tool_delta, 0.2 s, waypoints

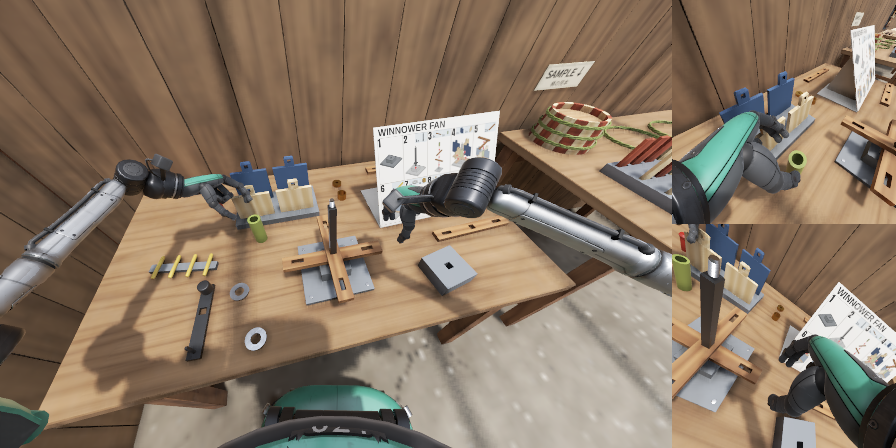R 135 390 332, -6 100 -1, -22 -1 98, 52, tips 15 13 124, 23 80 126, 7 80 126, -10 41 65, -22 39 59. L -263 426 434, 61 77 -19, -29 0 -96, 54, tips 15 -12 124, 23 -82 126, 7 -81 125, -10 -40 66, -21 -39 60. Base. Head 1 42. Camera 560, 0 75 66, 100 0 0

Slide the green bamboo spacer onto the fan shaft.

R500500500t500500500i500500500m500499500r500500500l500500500 L498499501500500500501t500500500i500500500m500500500r500500500l500500499 B500500500
